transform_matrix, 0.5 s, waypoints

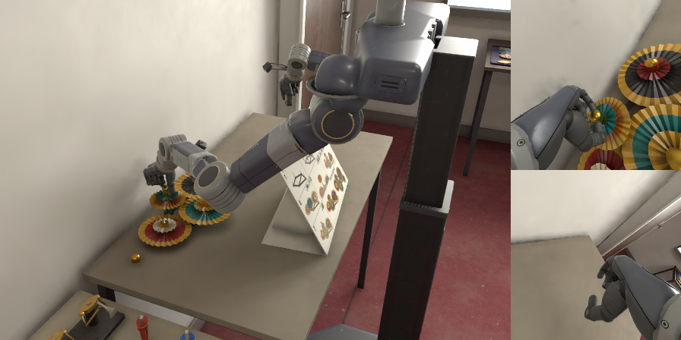R 438 -479 1001, -1 1 -100, 53 -85 -1, 22, tips 17 21 106, 17 73 107, 7 43 74, -10 40 66, -21 39 60. L 630 54 882, 0 0 -100, -87 50 0, 12, tips 18 -28 107, 18 -64 109, 6 -45 63, -10 -42 56, -22 -42 51. Base. Camera -148 1166 1735, 34 -79 -50, -92 -40 0
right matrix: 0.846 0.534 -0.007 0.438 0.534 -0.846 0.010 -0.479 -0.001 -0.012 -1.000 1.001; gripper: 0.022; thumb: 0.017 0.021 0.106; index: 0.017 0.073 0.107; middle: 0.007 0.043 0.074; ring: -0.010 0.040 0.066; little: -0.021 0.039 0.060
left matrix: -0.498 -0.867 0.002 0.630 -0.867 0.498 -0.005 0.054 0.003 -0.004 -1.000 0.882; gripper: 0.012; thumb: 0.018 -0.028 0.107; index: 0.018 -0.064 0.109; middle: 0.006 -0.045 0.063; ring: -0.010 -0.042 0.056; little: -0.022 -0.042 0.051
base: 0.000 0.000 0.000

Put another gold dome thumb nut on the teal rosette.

right matrix: 0.846 0.534 -0.008 0.438 0.534 -0.846 0.009 -0.479 -0.002 -0.012 -1.000 1.000; gripper: 0.023; middle: 0.007 0.044 0.073; little: -0.021 0.040 0.059
left matrix: -0.885 -0.466 -0.009 0.631 -0.466 0.885 0.002 0.052 0.007 0.005 -1.000 0.880; gripper: 0.000; thumb: 0.017 -0.034 0.103; index: 0.019 -0.055 0.105; middle: 0.006 -0.044 0.063; ring: -0.010 -0.041 0.057
base: 0.000 -0.001 0.000
